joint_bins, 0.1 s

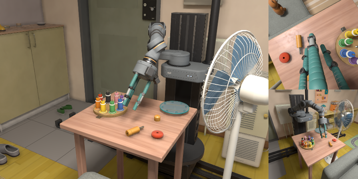R joints 81 -105 56 53 -47 55 13, 700 -4 105, 57 -17 -80, 15 -94 31, 46. Torso joints 629. Base. Camera 1534 492 550, -81 -46 -36, -49 87 0

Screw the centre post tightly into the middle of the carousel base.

118 131 142 114 113 135 145 92 130 128 128 128
